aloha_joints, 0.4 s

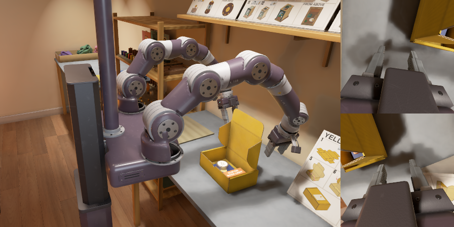R joints 5 46 19 72 33 45 -114, 567 -143 179, 9 38 -92, 99 -10 5, 51. L joints 7 37 39 56 32 49 -113, 563 159 180, 9 -39 -91, -99 -11 -5, 52. Torso joints 792. Base. Camera -186 -860 756, 35 85 -40, 93 -37 2
[0.119, 0.647, 0.686, 0.981, 0.561, 0.857, -1.967, 0.55, 0.082, 0.807, 0.323, 1.258, 0.584, 0.779, -1.988, 0.55, 0.792, 0.000, 0.000, 0.000]

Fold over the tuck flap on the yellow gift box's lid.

[0.120, 0.646, 0.694, 0.983, 0.571, 0.848, -1.979, 0.55, 0.076, 0.787, 0.324, 1.272, 0.570, 0.771, -1.979, 0.55, 0.792, 0.000, 0.000, 0.000]
